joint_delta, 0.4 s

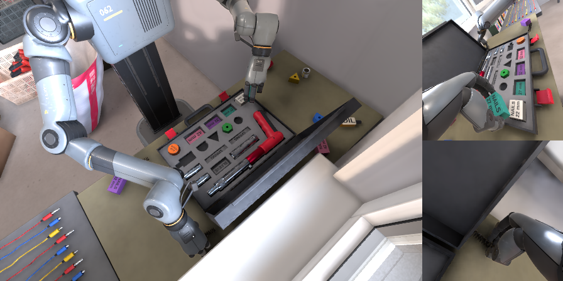R joints 38 39 -42 78 28 -57 45, 705 -241 16, 0 0 -100, 100 -7 0, 10, tips 17 33 123, 25 60 125, 6 59 125, -13 42 57. L joints -6 50 -6 136 61 -73 -14, 437 218 92, 0 0 -100, -62 78 0, 48, tips 17 -13 123, 26 -77 125, 6 -78 125, -13 -42 57. Torso joints 607. Base. Camera 793 -200 758, -39 24 -89, 63 77 -7

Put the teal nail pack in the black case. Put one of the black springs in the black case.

R500499499498500502500490t502514495i499493498m500493497r500499501 L606503412480636437312485t501485498i499507499m500507499r500501501 B500500500
